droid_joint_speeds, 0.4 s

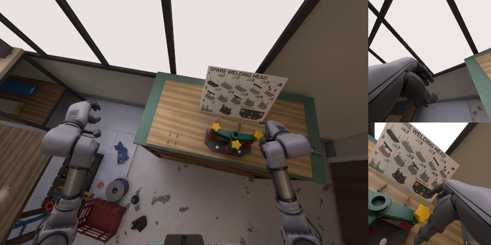R joints -11 29 128 9 -81 33, 412 -384 204, 0 0 -100, 95 -30 0, 71, tips 15 -12 123, 26 105 125, 5 43 74, -11 40 66, -27 37 59. L joints -7 34 134 6 -71 34, 469 380 312, 34 7 -94, -92 -19 -34, 27, tips 15 -26 125, 22 -68 126, 5 -67 125, -11 -40 66, -27 -38 59. Torso joints 606. Base. Head 0 69. Camera 216 0 854, 36 0 -93, 0 -100 0

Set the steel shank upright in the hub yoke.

[0.00, 0.00, 0.00, 0.00, 0.00, 0.00, 0.26, 0.000, 0.000, 0.000, 0.000, 0.000, 0.000, 0.000, 0.000, 0.000, 0.000, 0.000, 0.000, 0.000, 0.000, 0.000, 0.00, -0.01, 0.00, 0.00, 0.00, -0.01, 0.71, 0.000, 0.000, 0.000, 0.000, 0.000, 0.000, 0.000, 0.000, 0.000, 0.000, 0.000, 0.000, 0.000, 0.000, 0.000, 0.000, 0.055, -0.143, -0.156, 0.00, 0.00]
